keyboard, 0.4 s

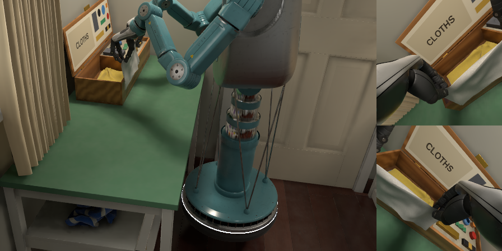R -184 596 1643, -2 100 0, -99 -2 12, 0, tips 15 41 123, 20 55 125, 4 55 124. L -214 596 1457, -2 100 0, 99 2 -12, 1, tips 15 -32 123, 21 -45 124, 5 -50 124. Base. Camera 1493, 4 52 86, 100 -7 0

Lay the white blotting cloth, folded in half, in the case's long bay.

R> a23 f7 w3 j1 L> a24 f9 w2 j2 x1
